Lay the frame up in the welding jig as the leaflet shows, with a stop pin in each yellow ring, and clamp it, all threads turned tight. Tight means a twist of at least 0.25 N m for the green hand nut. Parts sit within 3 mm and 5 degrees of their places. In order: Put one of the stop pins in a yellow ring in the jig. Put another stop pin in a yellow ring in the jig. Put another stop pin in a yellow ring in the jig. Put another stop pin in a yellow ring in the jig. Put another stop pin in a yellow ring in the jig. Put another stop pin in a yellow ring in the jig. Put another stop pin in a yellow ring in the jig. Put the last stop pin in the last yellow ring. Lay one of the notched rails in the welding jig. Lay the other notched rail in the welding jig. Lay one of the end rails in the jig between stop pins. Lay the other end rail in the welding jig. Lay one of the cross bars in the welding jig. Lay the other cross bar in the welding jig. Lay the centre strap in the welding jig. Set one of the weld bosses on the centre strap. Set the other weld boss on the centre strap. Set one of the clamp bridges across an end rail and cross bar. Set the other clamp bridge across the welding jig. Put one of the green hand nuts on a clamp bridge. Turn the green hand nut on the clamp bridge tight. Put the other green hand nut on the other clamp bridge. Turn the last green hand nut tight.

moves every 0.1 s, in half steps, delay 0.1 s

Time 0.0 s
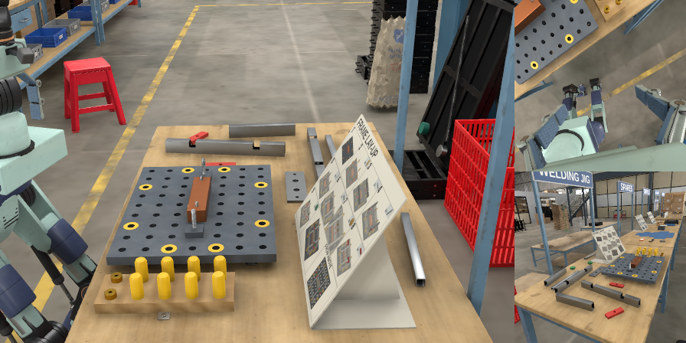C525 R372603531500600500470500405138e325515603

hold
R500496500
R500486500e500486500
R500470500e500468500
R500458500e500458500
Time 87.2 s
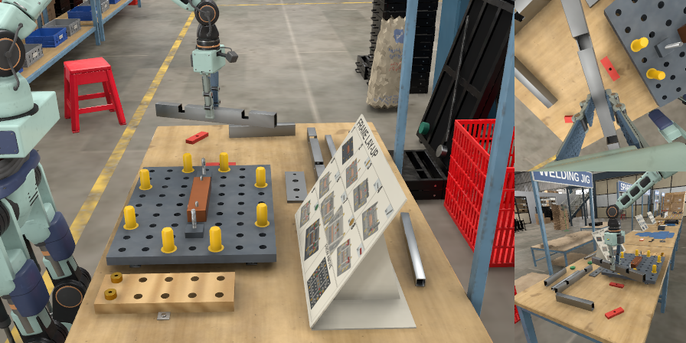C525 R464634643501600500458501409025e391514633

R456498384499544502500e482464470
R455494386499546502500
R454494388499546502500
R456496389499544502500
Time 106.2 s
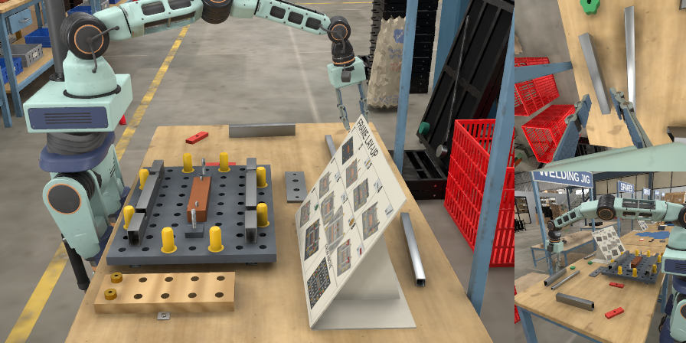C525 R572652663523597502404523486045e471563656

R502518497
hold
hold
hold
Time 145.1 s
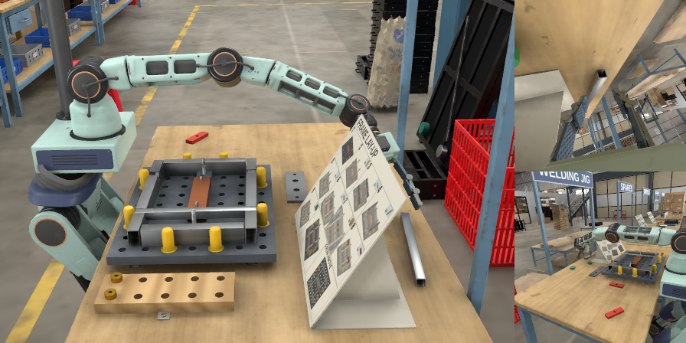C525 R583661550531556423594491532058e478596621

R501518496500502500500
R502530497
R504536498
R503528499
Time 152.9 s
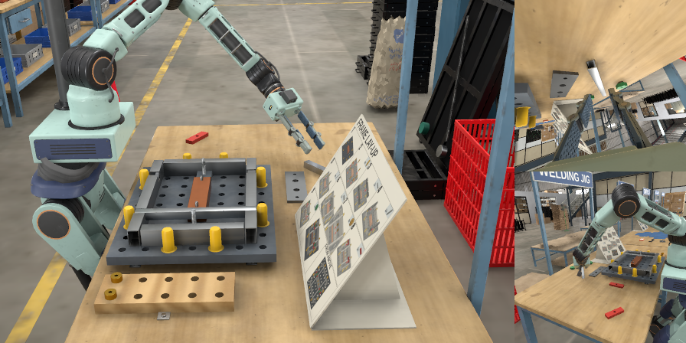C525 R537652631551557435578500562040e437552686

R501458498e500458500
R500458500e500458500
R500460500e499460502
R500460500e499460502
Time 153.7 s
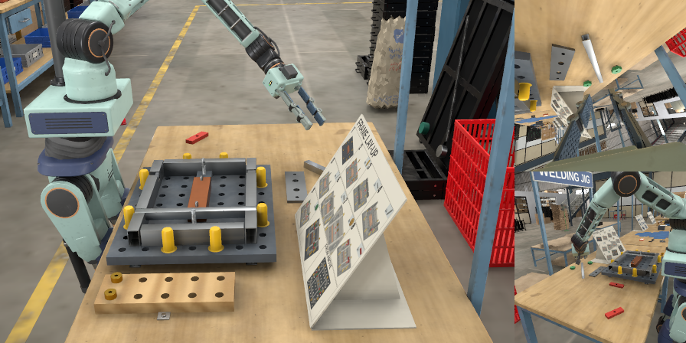C525 R537635631551556435578500562040e437535686

hold
hold
hold
hold
R502488497502500501500
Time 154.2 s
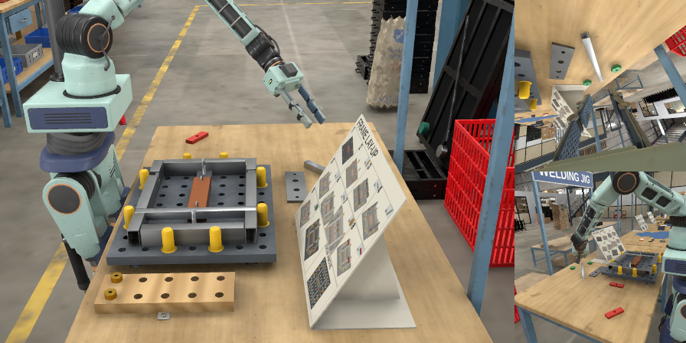C525 R537635631551556435578500562040e438535687

R507478490505500503500
R524476468515500513500
R542482446528500522500
R557488425537502528500e575436343
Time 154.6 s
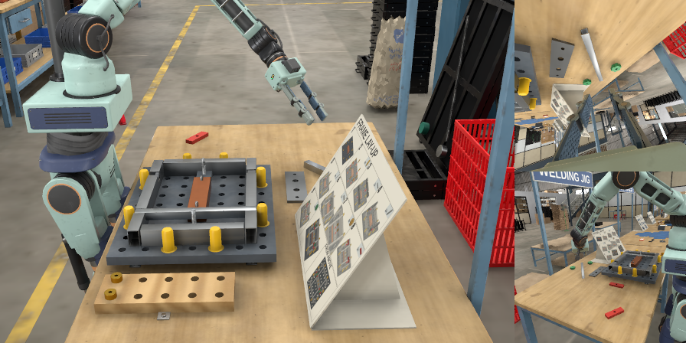C525 R540631627547564440578501562040e445524671

R562494421540500530500e571464338
R562504424541500529500e572496340
R561516423541500529500e570528344
R554540433538498526500
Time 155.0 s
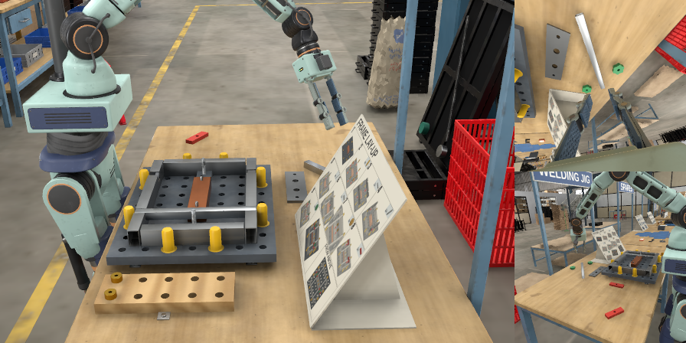C525 R553631610529587461579501561040e461523638

R547566440533498523500
R534588458523500516500
R521598473515500510500
R510590490
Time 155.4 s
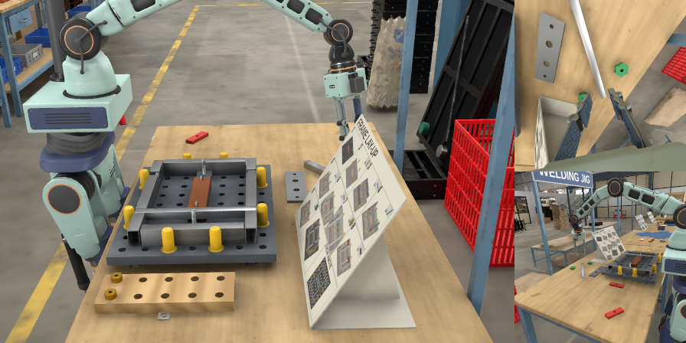C525 R562646598514597481579501561040e473544618

R503574495503500499500
R500548500
R500524500
hold
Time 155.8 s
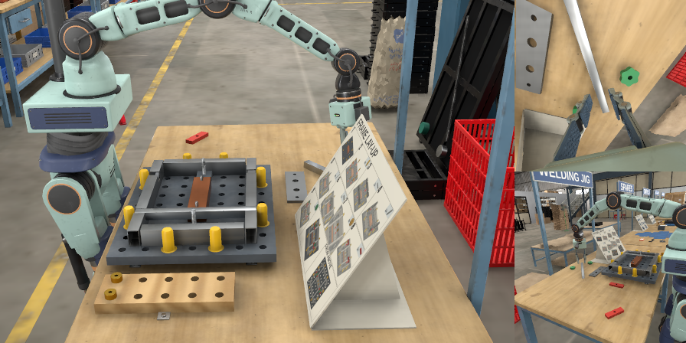C525 R563660597513598483579500561040e476552617

hold
R500500500
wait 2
R495508504
R491516506
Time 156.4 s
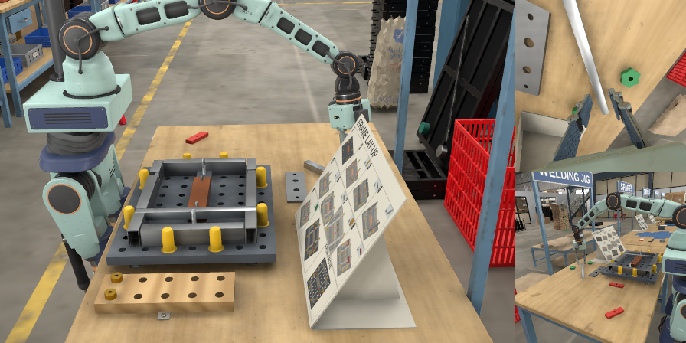C525 R563661597513598483579500561040e476552617

R491528506
R494534505500498500500
R496530502
R499516502500500500469
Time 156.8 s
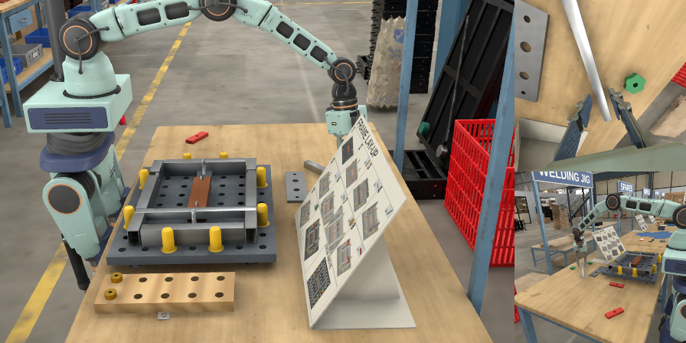C525 R561667599513598483579500562040e476554618

R500504500
hold
hold
hold
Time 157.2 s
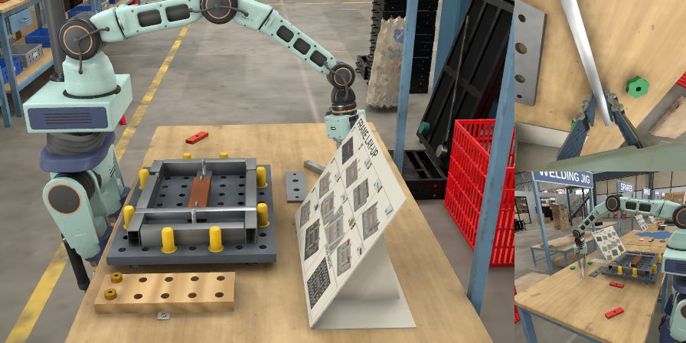C525 R561668599513598483579500562020e476554618

hold
R500498500
R500488500
R498470499
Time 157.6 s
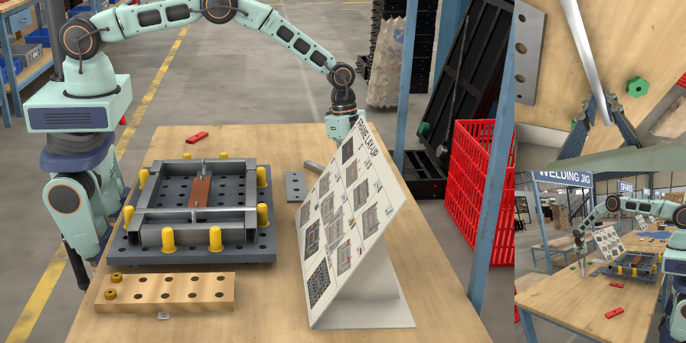C525 R561668599513598483579500562019e476554618

R493442500502504501500
R481418499502512501500
R456408496504526501500
R431410494504538501500
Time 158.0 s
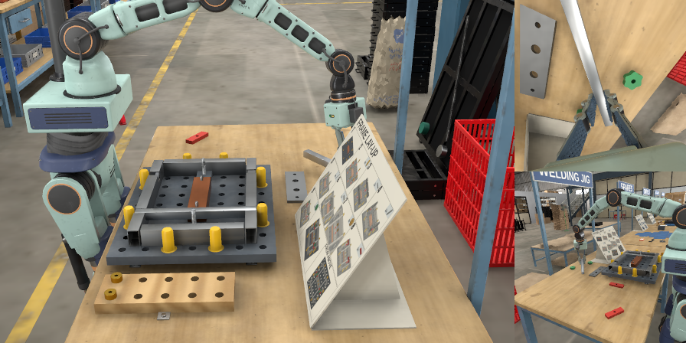C525 R558655598513598483583499556019e472540619

R412426490506550502500e454406521
R404448492506556502500e454420524
R402468490503556502500
R402478490503556502500
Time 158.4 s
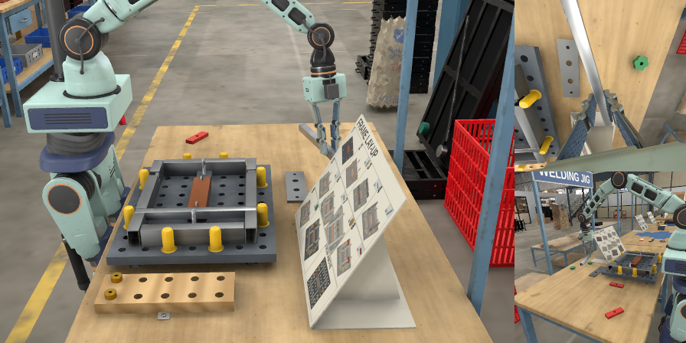C525 R539641596508598483598496522019e461520623

R402486490503556502500
R400490489502558501500
R402496490502556501500
R402498490500558500500
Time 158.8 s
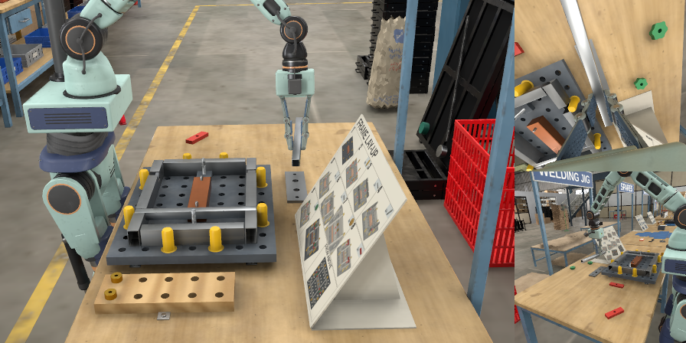C525 R518638594501598482598495479019e452510626

R402500490499558502500
R402498490499556502500e471476521
R403498489497554501500
R402500490496556499500
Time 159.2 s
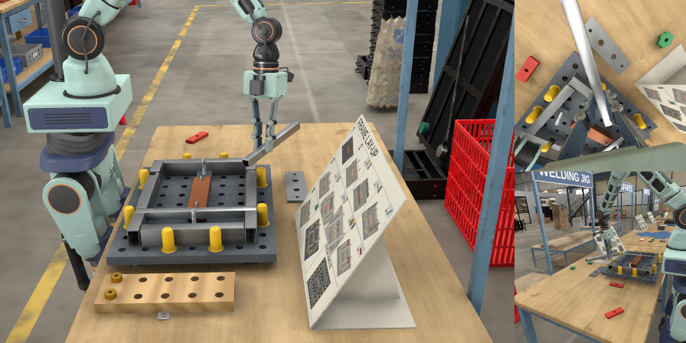C525 R496638591494598482580494440019e445504631

R402500490494556501500
R404500492494556501500
R404502492494554501500
R403504489493554500500
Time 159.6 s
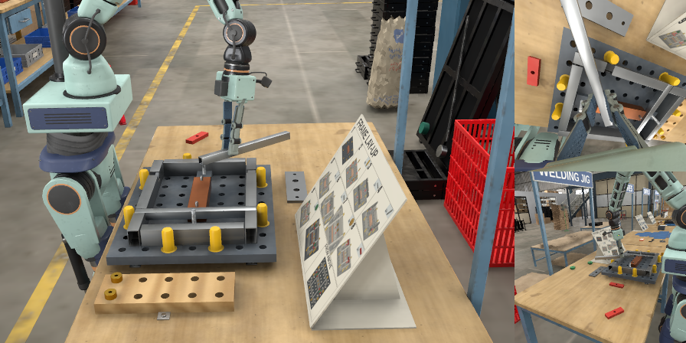C525 R475638589487598482547490412019e439500634

R403506489491554499500
R411510492491552499500e493498517
R427520493493542500500e509508516
R449526496494528501500e518514505
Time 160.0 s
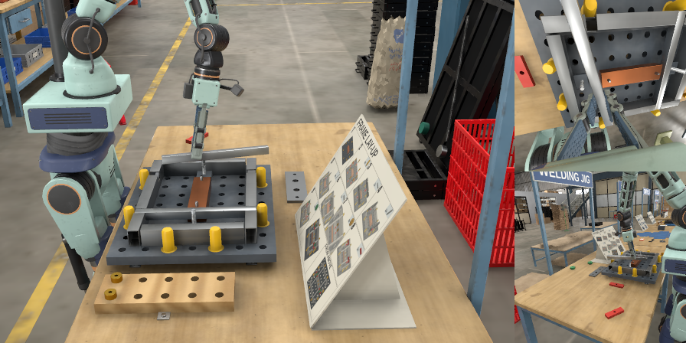C525 R457640587482597483514485402019e437499636

R475522497496514502500e516512499
R493512500e511508498
Re504502498
R500500500
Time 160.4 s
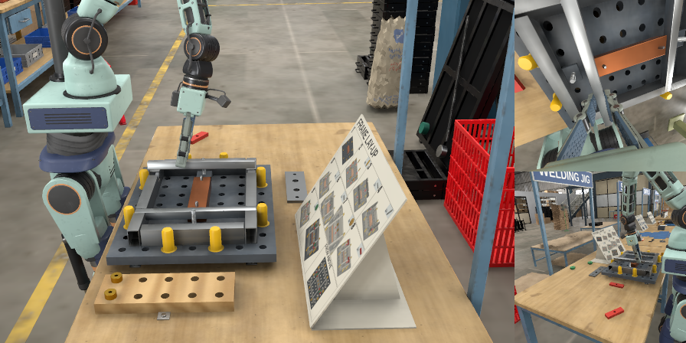C525 R450645587478596482500482402019e441502636

hold
R500498500499500497500
hold
hold
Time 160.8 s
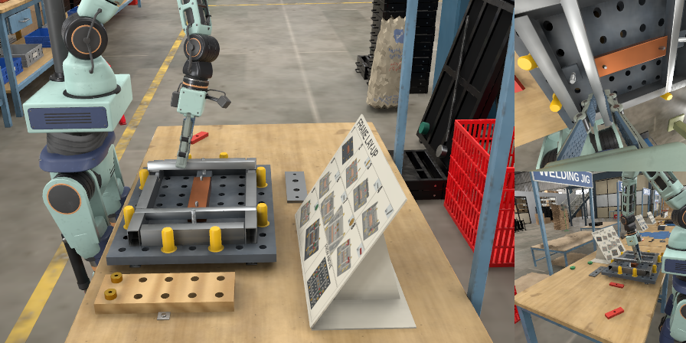C525 R450645587479596482500482402019e441501636

hold
R500502500
R500506500
R500508500
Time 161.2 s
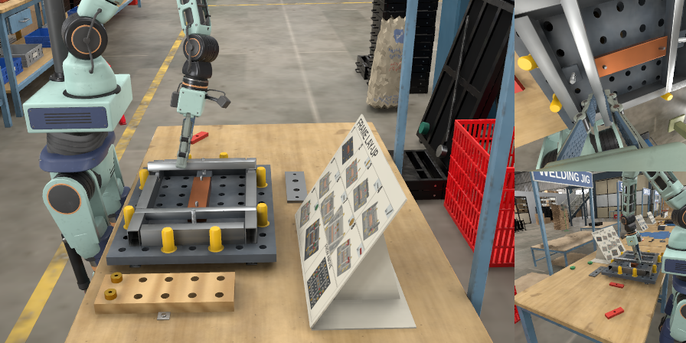C525 R450646587479596482500482402019e441502636

R503510499
R502510501501500498500
R501506503
R499502504
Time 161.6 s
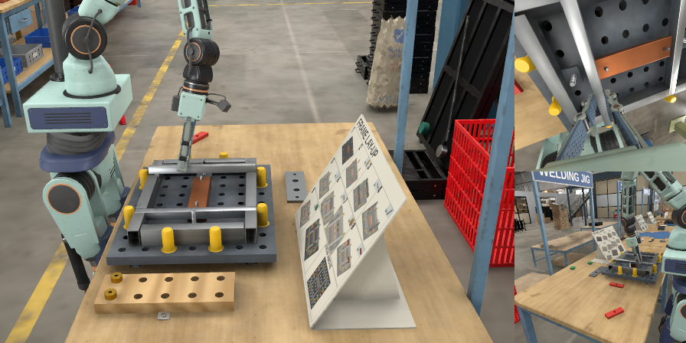C525 R450648587479596483501482402019e443503635

R501502503507500497500
R500502500520500499500
R501502496526500498500
R501504496521500498500
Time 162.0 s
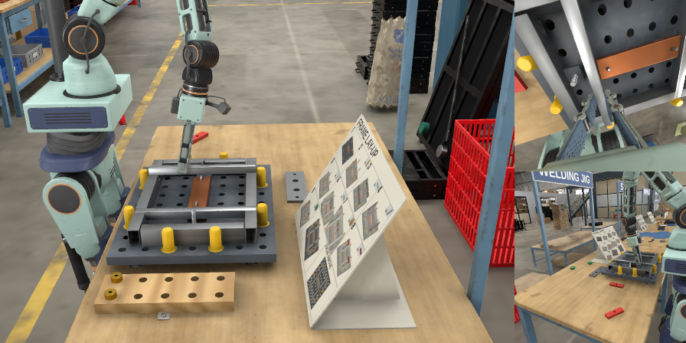C525 R450649587479597492501492400019e443502629

R499506497511500498500
R499508497
R500508500
R500508500
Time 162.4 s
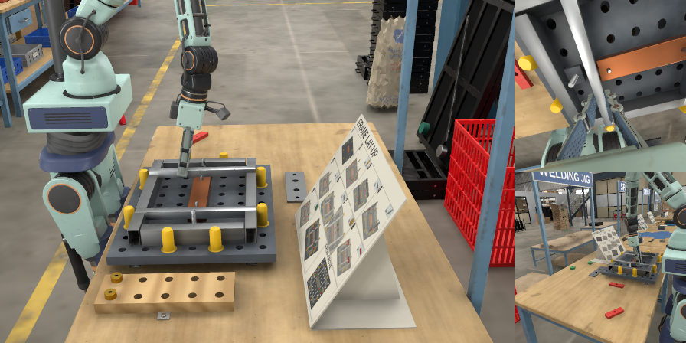C525 R450651586479598499501499400019e445503619

R501510498
R501510498
hold
hold
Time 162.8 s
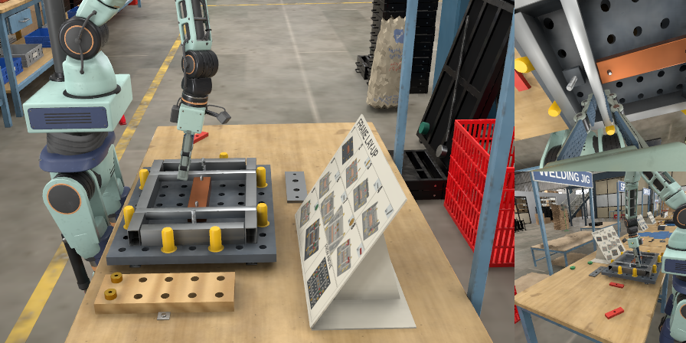C525 R450653586479598499501499400019e446504619

R500502500500500500513
hold
hold
hold
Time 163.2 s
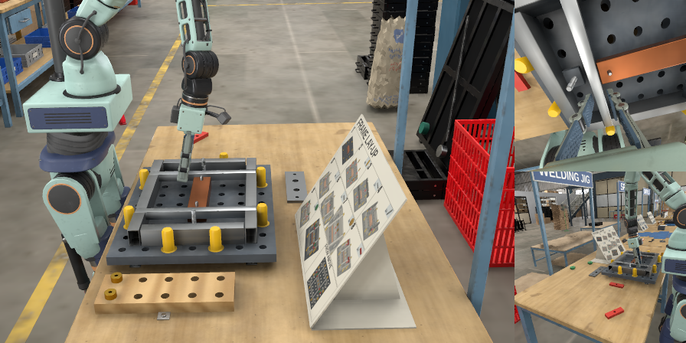C525 R450653586479598499501499400033e446505619

R500496500
R500486500
R504470501500502500537
R517446504498510499500
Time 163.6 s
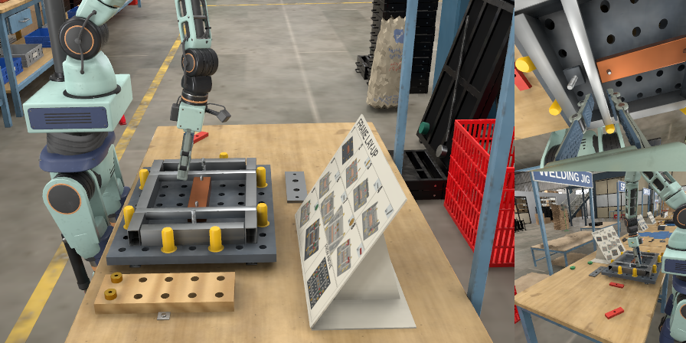C525 R450651586479598499501499400033e445504619

R540436509495524497500
R576452516492548494500e490496546
R609476522489568492500e522520552
R622494524489574492500e539534549
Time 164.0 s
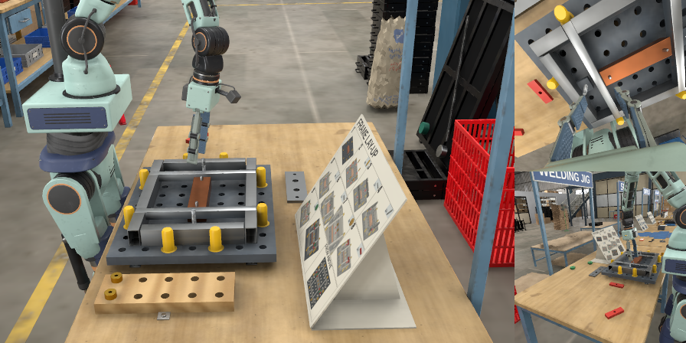C525 R462640588483599499474495403069e439499626

R624500525490576490500e544540545
R622500524491576489500e544544542
R622500524494576488500e541548539
R624502525494576488500
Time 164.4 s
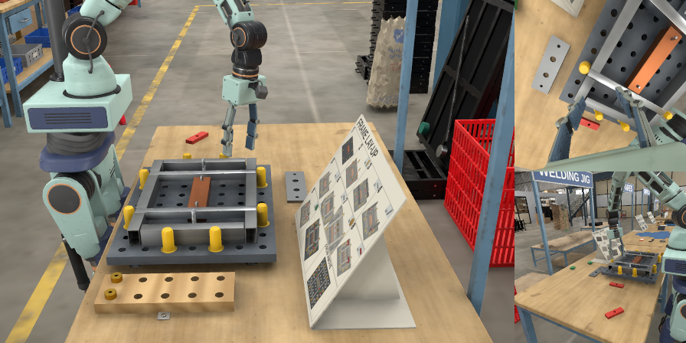C525 R493639595491600500421492440070e451511639

R621508526495576489500
R616522522496572488500
R602546517498564489500
R571578513498546492500
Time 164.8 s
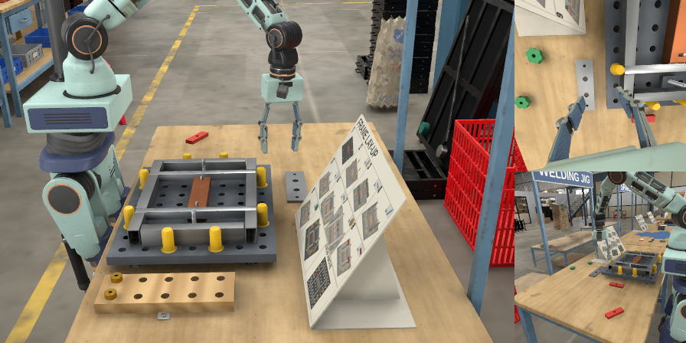C525 R517644600497600499401497488070e461525645

R543596508500528493500
R520588502
R507564497499504497500e521540495
R498538499e512524501
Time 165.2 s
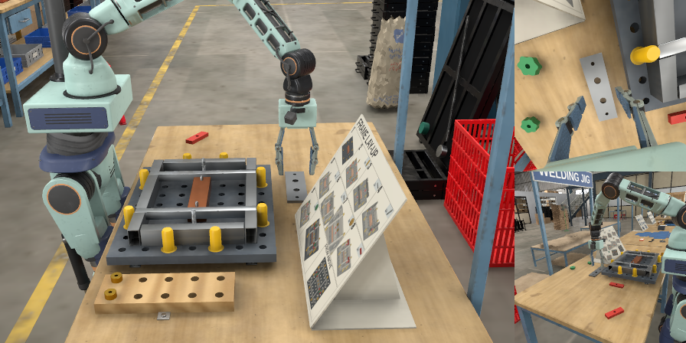C525 R524662601500600499400500501070e468538644

R498516499e504508501
R498506499501500498500e501502498
Re499500497
hold
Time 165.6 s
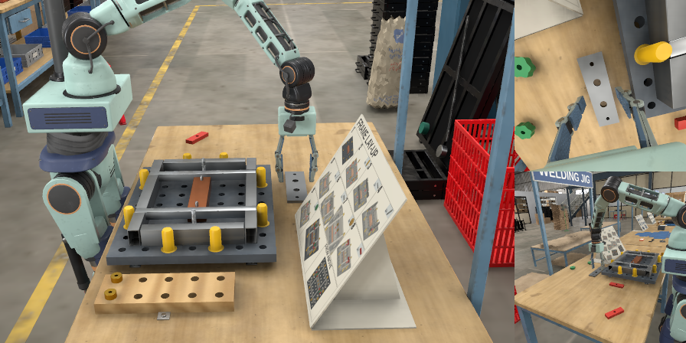C525 R523664601500600500400500501070e469540644

hold
hold
R500512500
R500522500
R500524500499500502500
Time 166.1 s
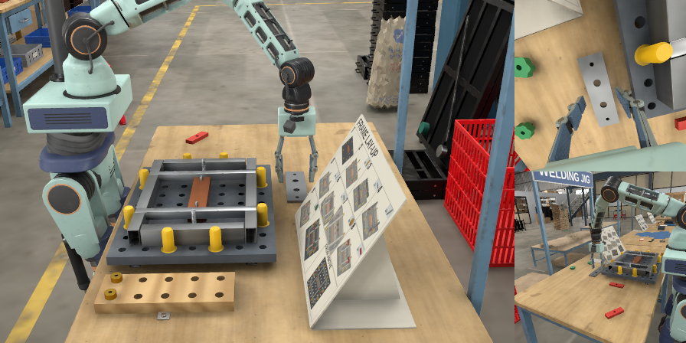C525 R523665601500600500400500501070e469540644

R502516501499500502472
hold
hold
hold
